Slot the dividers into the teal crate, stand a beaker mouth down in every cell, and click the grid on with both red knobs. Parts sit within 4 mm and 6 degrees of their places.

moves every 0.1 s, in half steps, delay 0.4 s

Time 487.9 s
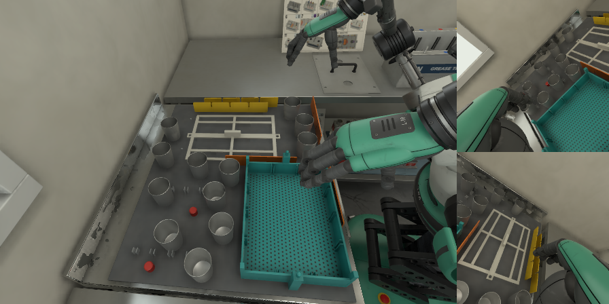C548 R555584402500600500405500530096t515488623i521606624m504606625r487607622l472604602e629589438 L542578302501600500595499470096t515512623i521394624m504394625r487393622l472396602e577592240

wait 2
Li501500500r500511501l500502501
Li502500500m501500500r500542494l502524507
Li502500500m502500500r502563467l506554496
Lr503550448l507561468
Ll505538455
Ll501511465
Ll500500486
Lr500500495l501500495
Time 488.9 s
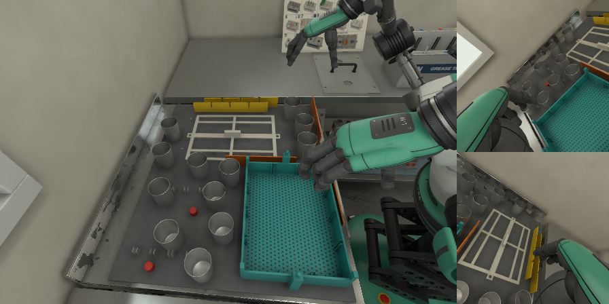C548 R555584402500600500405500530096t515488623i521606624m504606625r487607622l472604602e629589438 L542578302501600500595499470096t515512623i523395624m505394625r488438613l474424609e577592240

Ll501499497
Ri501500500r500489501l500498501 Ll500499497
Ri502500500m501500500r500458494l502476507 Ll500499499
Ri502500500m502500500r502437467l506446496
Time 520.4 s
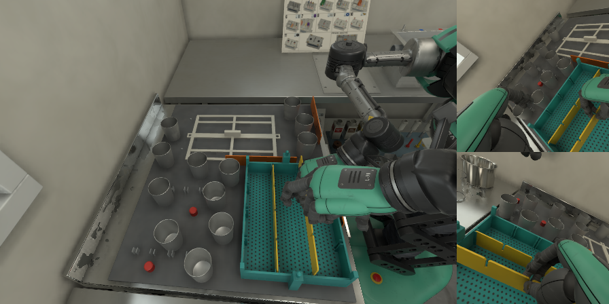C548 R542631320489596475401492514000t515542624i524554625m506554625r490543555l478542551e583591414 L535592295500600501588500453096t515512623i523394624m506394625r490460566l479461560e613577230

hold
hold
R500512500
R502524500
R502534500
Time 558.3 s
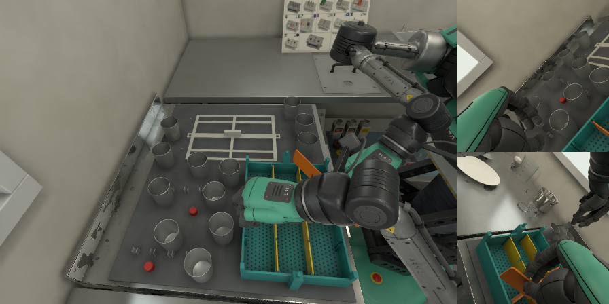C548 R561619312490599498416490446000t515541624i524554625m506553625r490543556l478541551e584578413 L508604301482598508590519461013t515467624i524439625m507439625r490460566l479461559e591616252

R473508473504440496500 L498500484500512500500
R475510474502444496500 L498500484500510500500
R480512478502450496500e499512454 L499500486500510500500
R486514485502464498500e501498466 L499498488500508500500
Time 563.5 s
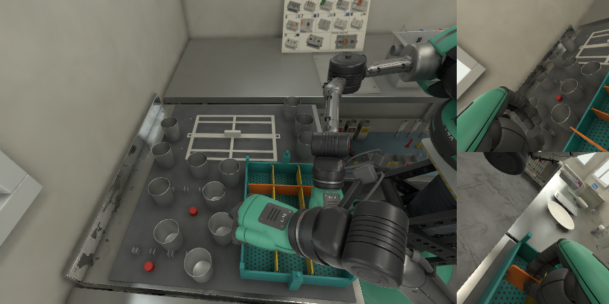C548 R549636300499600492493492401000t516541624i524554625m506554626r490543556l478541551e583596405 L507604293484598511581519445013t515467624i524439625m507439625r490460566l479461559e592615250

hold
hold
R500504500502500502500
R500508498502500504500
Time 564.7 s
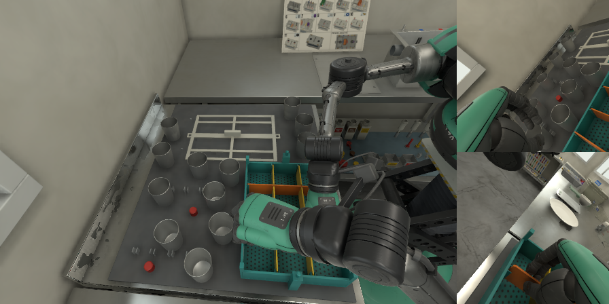C548 R549640300503600493492494400000t516541624i524554625m506554626r490543556l478541551e583598404 L507604293484598511581519445013t515467624i524439625m507439625r490460566l479461559e593615250

hold
hold
hold
R500502500t500508497i499496498m500495497
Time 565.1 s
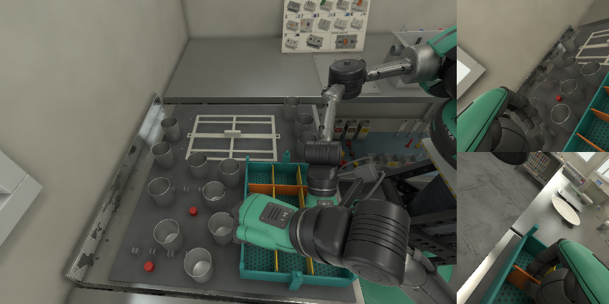C548 R549643300502600493493494400000t516541624i524554625m506554626r490543556l478541551e583600404 L507604293484598511581519445013t515467624i524439625m507439625r490460566l479461559e593615250

Rt500499500i500499500m500499500
Ri500501500m500501500
Rt500499500i500502500m500502500
Rt500499500i500503500m500503500
Rt500498500i500503500m500503500
R502490500t500494500i500505500m500506500r500498504l500500502
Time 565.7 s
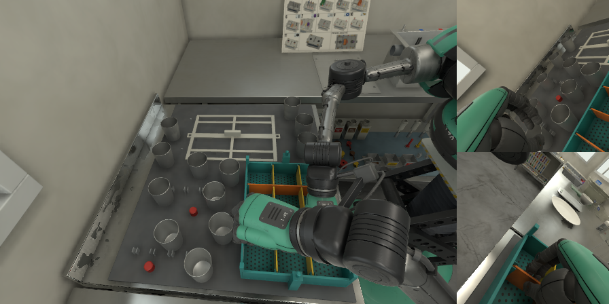C548 R549643300502600493493494400000t515540624i524555625m506554626r490543556l478541551e583600404 L507604293484598511581519445013t515467624i524439625m507439625r490460566l479461559e593615250

R502476500l500499503
R502452500r500498507l501498506e498472500
R500436502m500501500e496462500
R500420500r500500504l500500503e498456498
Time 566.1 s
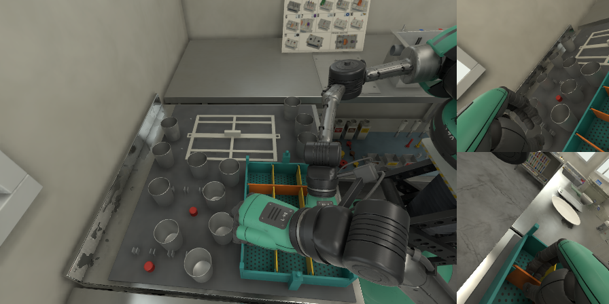C548 R549643300502600494492494400004t515538624i524558625m506557626r490543556l478541551e583600404 L507604293484598511581519445013t515467624i524439625m507439625r490460566l479461559e593615250

R502414500r500500502l500500502
R500410500r500500502l500500502e499452494
R500418500e502442496
R500434500r500500501e504440496
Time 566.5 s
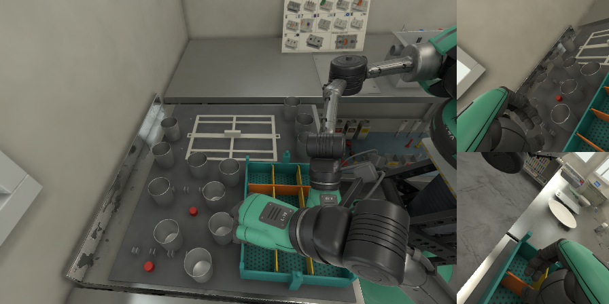C548 R549635300502600493492494400013t515533624i524561625m506562626r490540563l479539557e583595404 L507603293484598511581520445013t515467624i524439625m507439625r490460566l479461559e593614250

R502454500r500500501e504450496
R502478500e504472500
hold
hold
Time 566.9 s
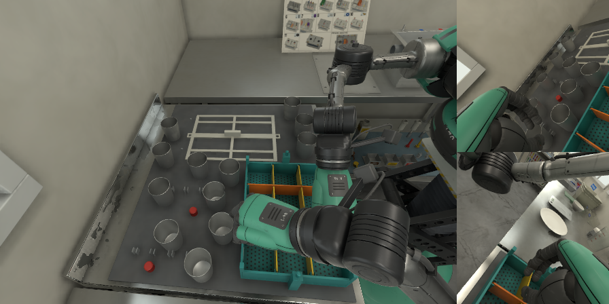C548 R549619301502600494492494400014t515533624i524562625m506562626r490541565l478539559e583585403 L507604293484598511581519445013t515467624i524439625m507439625r490460566l479461559e593615250

hold
hold
R500498500 B502502500
B508506500
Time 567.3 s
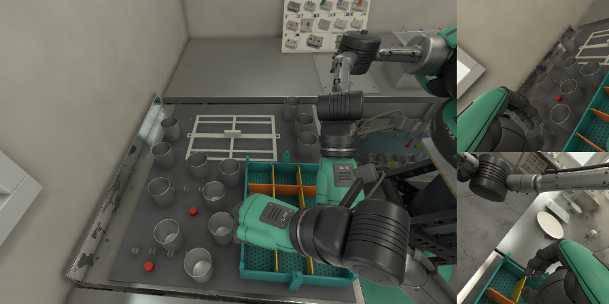C548 R549612300502600494492494400014t515533624i524562625m506562626r490541566l478539559e584579402 L507603293484598511581520445013t515467624i524439625m507439625r490460566l479461559e593614250

B516512499
B524517499
B530522499
B533524499
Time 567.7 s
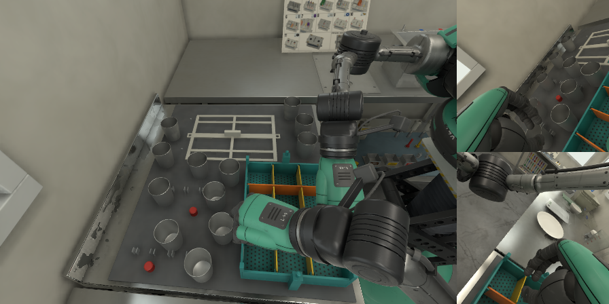C548 R549613300502600494492494400014t515533624i524562625m506562626r490541566l478539559e583579402 L507604293484598511581519445013t515467624i524439625m507439625r490460566l479461559e593614250

B532524499
B529522499
B524518499
B518512499
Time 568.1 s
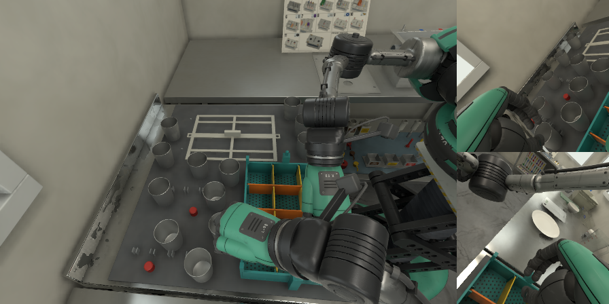C548 R540612295502600494492494400014t515533624i524562625m506562626r490541566l478539559e575579397 L498604288484598511581519445013t515467624i524439625m507439625r490460566l479461559e583614245

B509506500
hold
hold
hold
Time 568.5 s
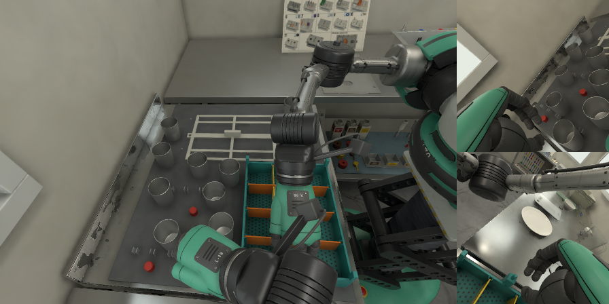C548 R526613288502600494492494401014t515533624i524562625m506562626r490541566l478539559e562579390 L484604281484598511581519445013t515467624i524439625m507439625r490460566l479461559e570614237

hold
hold
hold
hold
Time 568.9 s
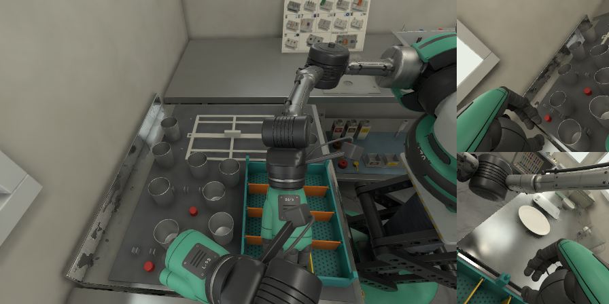C548 R524612287502600494492494401014t515533624i524562625m506562626r490541566l478539559e559579388 L482604280484598511581519445013t515467624i524439625m507439625r490460566l479461559e568614236

hold
hold
hold
R497498514497506494500 L501502506500494496500t500505500i500495500m500495500
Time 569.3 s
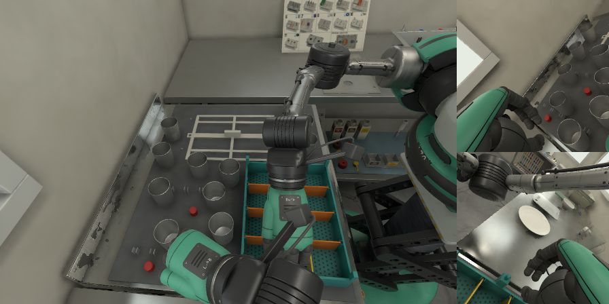C548 R524613287502600494492494401014t515533624i524562625m506562626r490541566l478539559e559579388 L482604280484598511581519445013t515467624i524439625m507439625r490460566l479461559e568614236

R495496533493512489500 L501506514497486490500t500511500i500489500m500489500
R490494559486522479500 L503512526494474481500t500515500i500485500m500485500
R486492580479530470500 L501516534491464475500t500517500i500483500m500483500
R482492596474536464500e513532603 L502520540489454471500t500518500i500483500m500483500
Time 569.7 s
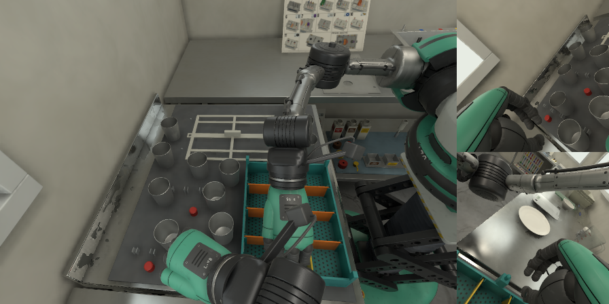C548 R524613287502600494492494401014t515533624i524562625m506562626r490541566l478539559e559579388 L482604280484598511581519445014t515467624i524439625m507439625r490460566l479461559e568614236

R480492603474538462500e523532608 L504522542489450473500t500516500i500484500m500485500
R482492602474538460500e533532605 L506522542490448479500t500511500i500490500
R484494602476538460500 L506524542488446485500
R484492602476538460500 L506522542487444489500
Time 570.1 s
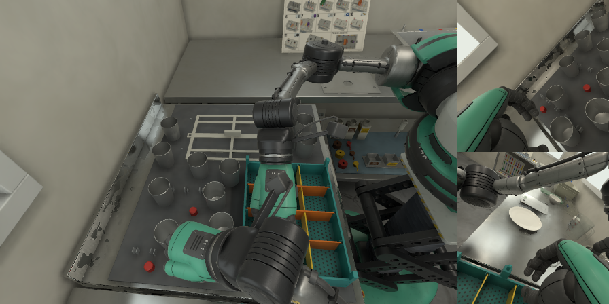C548 R522611299516597481474486405014t515533624i524562625m506562626r490541566l478539559e560582401 L483607284496600505592505462049t515485624i524420626m507420625r490460566l479461559e564613239

R486494602474538460500 L508524541487444493500
R486494602474538460500e557526581 L508522539490442501500
R486494602474538460500e560518574 L508524541490442505500e484496542
R486494602476538460500 L510522541491444509500e484466520
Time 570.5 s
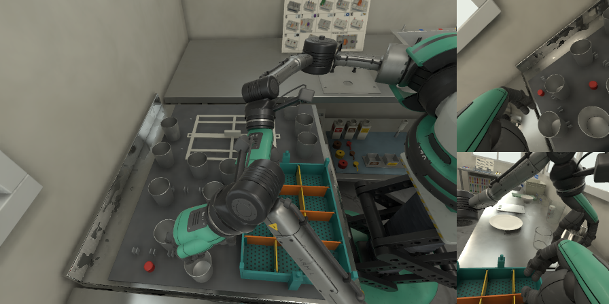C548 R519609318532585458445481419014t515533624i524562625m506562626r490541566l478539559e566589422 L484612292510599498599490498075t515499624i524408626m507408625r490460566l479461559e558610248

R488496600476538460500 L512524541489446513500e482434502
R488494600476538462500 L512524539492446519500e484416500
R488494600474538462500 L512524537494446523500e485416512
R490494596474536464500 L510526535494452523500e487426526
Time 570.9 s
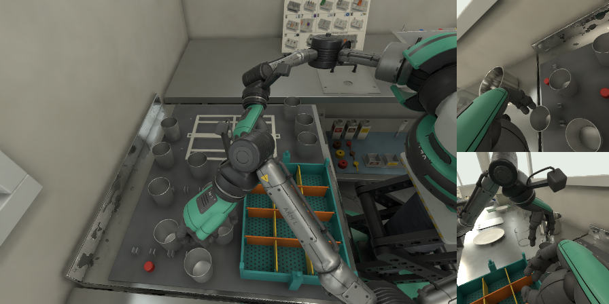C548 R516607338538565435421487440014t515533624i524562625m506562626r490541566l478539559e577594438 L486616301511599495592492538076t515499624i524408626m507408625r490460566l479461559e554609257

R491498589476534466500 L509530529494458519500e488444535
R493496567483526474500 L506528519497472512500e493468527
R495498545490518481500 L503522512499484508500e496488519
R498498520495508490500 L502512504500494504500
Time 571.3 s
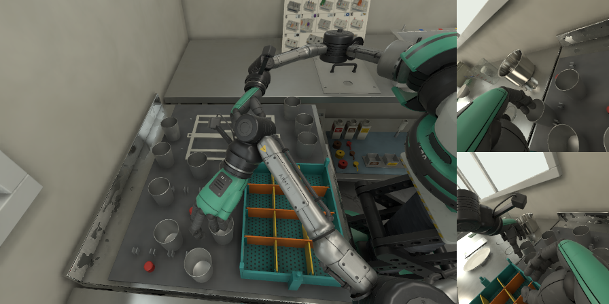C548 R513605357532542415406502465014t515533624i524562625m506562626r490541566l478539559e591597450 L488621308499600491572507569076t515499624i524408626m507408625r490460566l479461559e551595259

hold
L500500498
R500498500500500500500
L500500500
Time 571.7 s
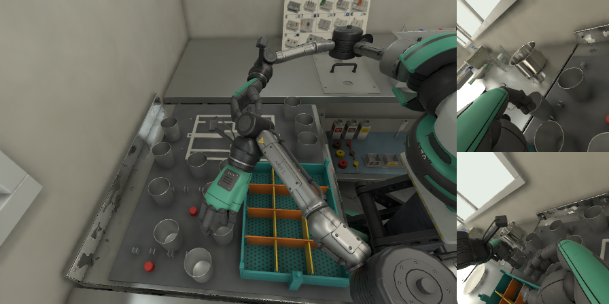C548 R512605370523528407403515480014t515533624i524562625m506562626r490541566l478539559e600597456 L488626312493599488558514580076t515499624i524408626m507408625r490460566l479461559e549587264

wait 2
L500512500e500494500
L500526502e500490500
L502544500e500486500
L502552502500498500500e499488506
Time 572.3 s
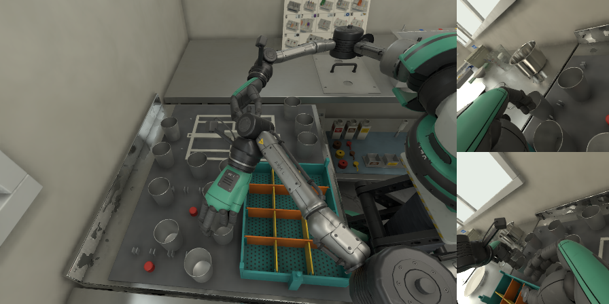C548 R511604370523527407403516481014t515533624i524562625m506562626r490541566l478539559e601596456 L488626312492599488558514580076t515499624i524408626m507408625r490460566l479461559e549588264

L502546500e500490504
L500532500e499494506
L500514500
L500506500
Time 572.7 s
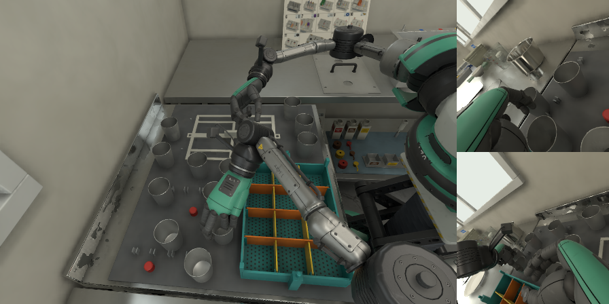C548 R511604370523527407403516480014t515533624i524562625m506562626r490541566l478539559e601597456 L488633312492599488558514580076t515499624i524408626m507408625r490460566l479461559e549586264

hold
hold
Rt500496501i500503500m500503500 L502500500t500496500i500501500m500503500
Rt500491501i500509500m500508500 L502502500t500490500i500507500m500509500
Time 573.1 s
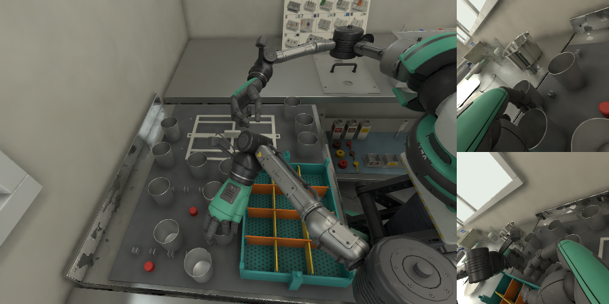C548 R511604370523527407403516480014t515533624i524562625m506562626r490541566l478539559e601597456 L488638312492599488557514581076t515499624i524408626m507408625r490460566l479461559e549585265

Rt500486500i500514500m500513500 Lt500487500i500511500m500512500
Rt500483500i500516500m500516500 Lt500488500i500511500m500512500
Rt500482500i500517500m500518500 Lt500489500i500511500m500512500
Rt500482500i500517500m500518500 L500496500t500502500i500512500m500499500
Rt500486500i500514500m500514500 L500486500t500497500i500501500m500502499
R500500498 L500472500502500500500t501487498i499502499m500505498r500500497l500500499
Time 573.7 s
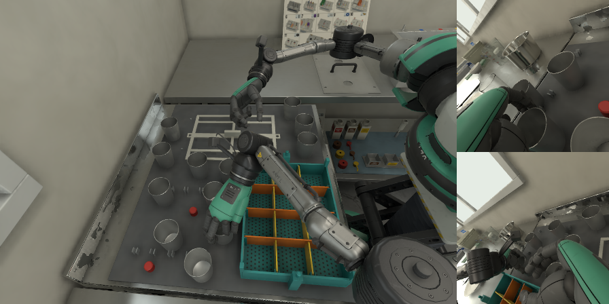C548 R511604370523527407403516480030t515525625i524570625m506569626r490541566l478539559e601596456 L489639312493599488557514581060t515490624i524414626m507416625r490460566l479461559e549585265

R499500494498502496500 L502454500512502499500t502476497i499504499m499510498l501500497
R497500486497506490500 L506444499524504498500t502477497i499508499r500500497
R494500477494510483500 L508444497538504498500t501477496i499511498m500512497r500500497l501499497
R489500469494514477500 L510452499552504499500i499512498m500513497r500500497e523496431
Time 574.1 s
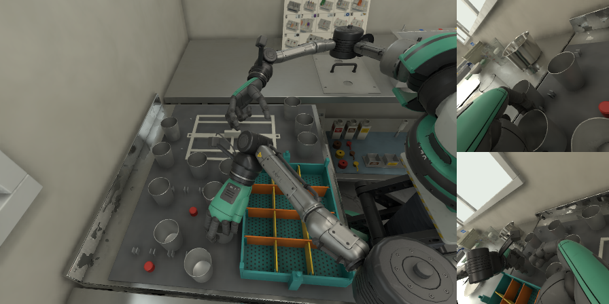C548 R511604370523527407403516480073t515503625i524591626m506591626r490541566l478539559e601596456 L488638312493599488557514581053t515490624i524423626m507420625r490460566l479461559e549585265

R486502465493516473500 L510460499560506498500r500500497l500500498e532506418
R484500465491518471500 L512464499564506497500r500500497l500500498e536514420
R486500465491518471500 L512466499564506497500e542522419
R488500463491516471500 L512466501566506497500r500499497l500499498
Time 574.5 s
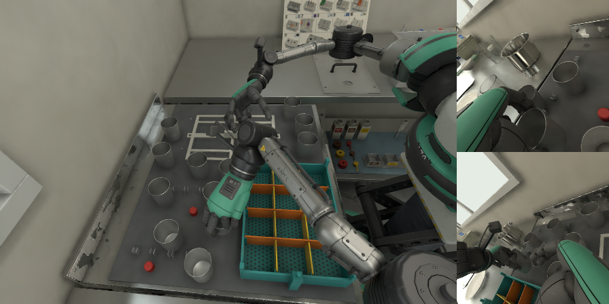C548 R510604368521524405404521484080t515499625i524594626m506594626r490541566l478539559e600596456 L489628313493600503559502581050t516486624i524421626m506420625r490460563l479460556e551582258

R488502463491516471500 L512470503566508497500
R484500465491516471500 L510470503566508499500
R484500465493518471500 L510472503564508499500r499499499l500499499
R486500465493518471500 L513472505564506497500
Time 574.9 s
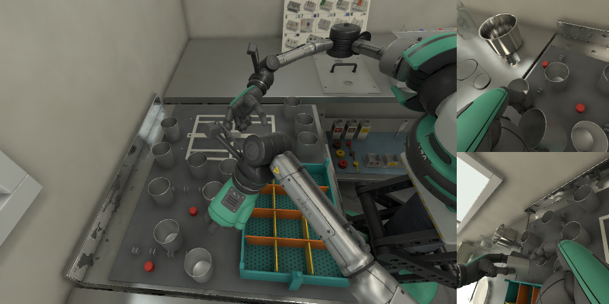C548 R507604360514515402408539493080t515499625i524595626m506594626r490541566l478539559e596593454 L491621314495590544561468572050t516486624i524421625m506421625r491460559l479460553e558584243

R488500463491518471500 L513474505566508497500e548528457
R486500463491516473500 L511474507564508497500t500477496r500499499e544526463
R488500463493514475500 L509476511558506498500e534524474
R488500463494512479500 L508482517548504497500
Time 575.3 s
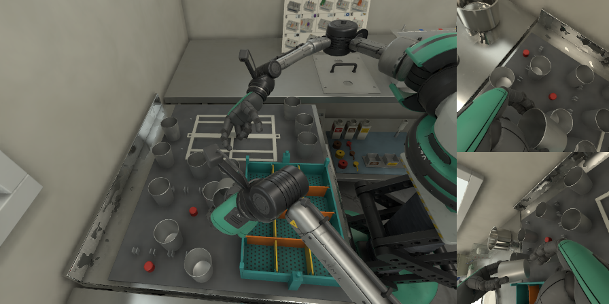C548 R504604354507508401416555499080t515499625i524595626m506594626r490541566l478539559e592589452 L493615316498566575564443551050t515486624i524421625m506421625r491459557l479459552e567591230

R493500469494510484500e480472480 L506488517534502499500
R496500476 L506492517518502500500
R499498488500502498500 L503498512508502499500
hold
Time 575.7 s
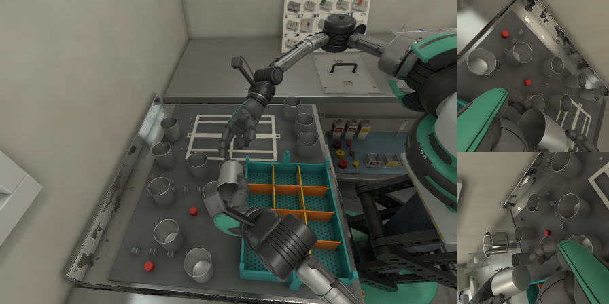C548 R501604346495502400430572505080t515499625i524595626m506594626r490541566l478539559e587584448 L496607319503523597565425516050t515486624i524421625m506421625r490458556l478458551e575596223

L500500500
hold
hold
hold
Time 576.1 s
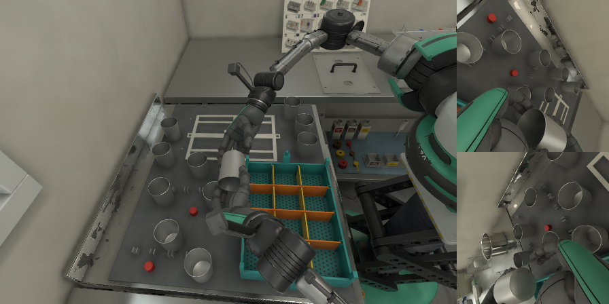C548 R500605341491500400436576506080t515499625i524595626m506594626r490541566l478539559e583580445 L497605322505507600564424502050t514486624i524421625m506421625r490457556l478458551e577599223

R496494484508498499500t500501500i500498500m500498500
R493492471512498499500t500507500i500493500m500492500
R495492470512498499500t500510500i500489500m500489500
R498498482t500510500i500489500m500488500
Rt500509500i500489500m500488500
Rt500509500i500489500m500487500
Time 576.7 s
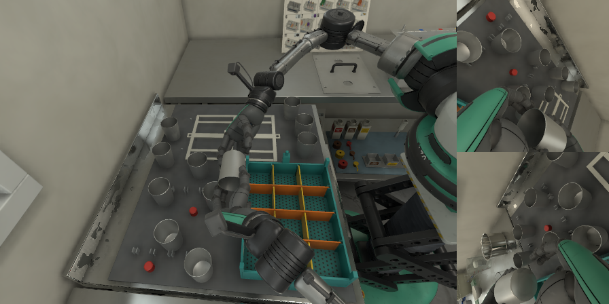C548 R499604340491502400436576508079t515500625i524594626m506594626r490541566l478539559e583579444 L497605322505507600564423502050t514486624i524421625m506421625r490457556l478458551e577599223

Rt500509500i500488500m500487500
Rt500509500i500494500m500500499 Lt502477496
Rt500506499i499497499m500496498r500500499
Rt501514497i499494498m500492496r500500497l501500498 Lt501488499i499505500m500506499
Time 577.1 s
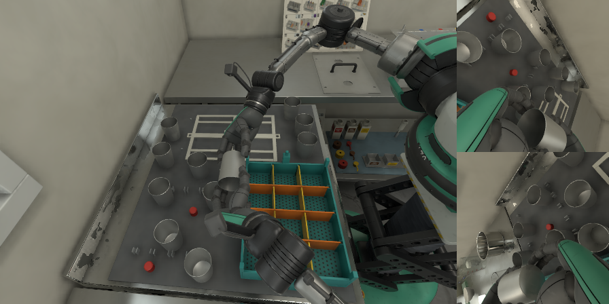C548 R499604336492507401436576511054t515511625i524581626m506580626r490541566l478539559e580576440 L497605322505507600564423502050t514486624i524421625m506421625r490457556l478458551e577599223

R500496500t501520496i499488497m500487496 L500498502t499500500i499500500m500501500
Rr500500497l501500497 Lt500501500i500499500m500499500
Rt501521496i499487498m500486497r500500497 Lt500501500i500498500m500498500
Rl501500498 L500498500t500501500i500498500m500498500
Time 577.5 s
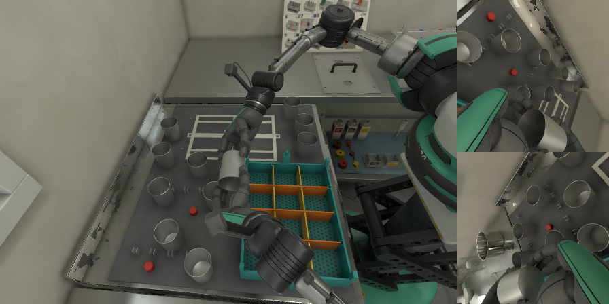C548 R499604336492507401436576511046t515515625i524576626m506577626r490541566l478539559e580576440 L497605322505507600564423502050t514486624i524421625m506421625r490457556l478458551e577599223

Rt502522496r500500497l500500498 Lt500502500i500497500m500497500
R503498508 L501498492t500507500i500492500m500492500r500500503l500502502
R504498522r500501497l500500498 L500500476t501510500i500490500m500490500r500501504l500501503
R507498531502498500500 L497502470496500502500t501507500r500503504l501502506
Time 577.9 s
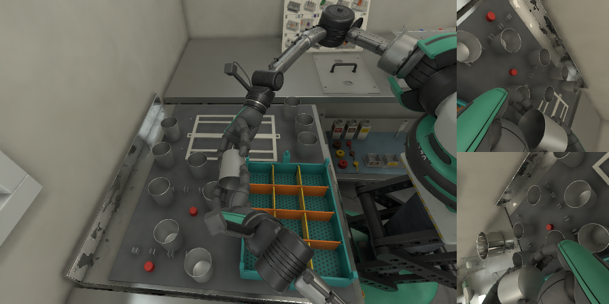C548 R498603336492507401436576511044t515516624i524575625m507575625r490540562l479539556e580576440 L497605322505507600564423502054t514489624i523420625m506420625r490457556l478458551e576599223

R509498527506496501500r500501498l500501498 L496504478492502505500r500502505
R518498518519494504500 L491506495481506508500r500500504l500500503
R528500515535490508500r499501498 L486508505467512513500t500499500r500499503l500500502
R540500514547484509500e512450499 L484510516456518519500r500500502
